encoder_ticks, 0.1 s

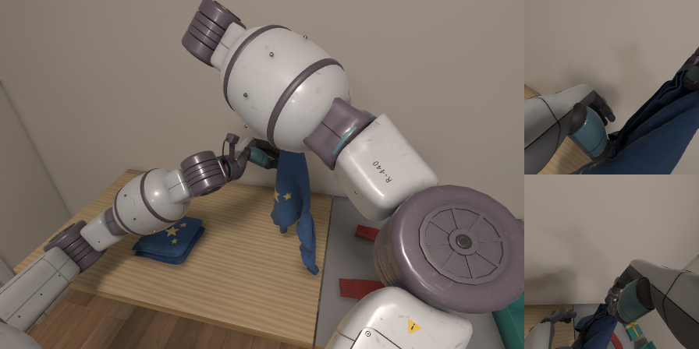R joints 156 23 -83 84 -120 103 -105, 851 -59 494, 28 -13 -95, 86 -40 31, 0, tips 19 54 151, 30 68 155, 5 68 154. L joints 108 28 -52 108 25 -74 124, 890 -44 323, 55 -75 -37, -81 -59 0, 44, tips 21 -26 153, 30 -90 155, 6 -91 154. Torso joints 269. Camera 226 -302 752, 75 37 -56, 42 -91 -4
3826,2315,1102,3008,679,3222,852,0,19,54,151,30,68,155,5,68,154,3276,2362,1457,3278,2327,1204,3464,44,21,-26,153,30,-90,155,6,-91,154,269

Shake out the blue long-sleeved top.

3825,2315,1102,3009,679,3222,852,0,26,84,136,29,44,143,7,55,148,3274,2359,1454,3274,2321,1207,3466,44,21,-26,153,30,-90,155,6,-91,154,270
